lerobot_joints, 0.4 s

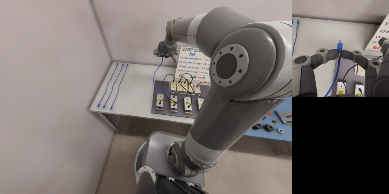R joints -18 10 -1 102 -12 40 90, 670 189 1105, 53 15 -84, 16 -98 -8, 5, tips 0 -17 159, 30 100 173, 0 11 161, -30 100 173. Torso joints 689. Base. Head 13 57. Camera 9 172 1545, 53 12 -84, 22 -98 0
{"j1.pos": -18.5, "j2.pos": 10.2, "j3.pos": -1.0, "j4.pos": 102.2, "j5.pos": -11.5, "j6.pos": 39.9, "j7.pos": 90.1, "grip.pos": 3, "thumb_x.pos": 0.0, "thumb_y.pos": -16.6, "thumb_z.pos": 158.9, "index_x.pos": 30.3, "index_y.pos": 100.2, "index_z.pos": 173.1, "middle_x.pos": 0.0, "middle_y.pos": 11.3, "middle_z.pos": 161.0, "ring_x.pos": -30.3, "ring_y.pos": 100.3, "ring_z.pos": 173.3, "t1.pos": 689.5, "forward.pos": 0.0, "left.pos": 0.0, "turn_left.pos": 0.0, "pan.pos": 12.6, "tilt.pos": 57.1}

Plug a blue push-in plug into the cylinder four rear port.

{"j1.pos": -23.5, "j2.pos": -0.1, "j3.pos": -6.1, "j4.pos": 111.8, "j5.pos": -36.0, "j6.pos": 41.7, "j7.pos": 118.5, "grip.pos": 0, "thumb_x.pos": 0.0, "thumb_y.pos": 1.4, "thumb_z.pos": 146.9, "index_x.pos": 30.3, "index_y.pos": 96.8, "index_z.pos": 175.6, "middle_x.pos": 0.0, "middle_y.pos": -15.7, "middle_z.pos": 141.0, "ring_x.pos": -30.3, "ring_y.pos": 96.7, "ring_z.pos": 174.8, "t1.pos": 689.4, "forward.pos": 0.0, "left.pos": 0.0, "turn_left.pos": 0.0, "pan.pos": 12.6, "tilt.pos": 57.1}
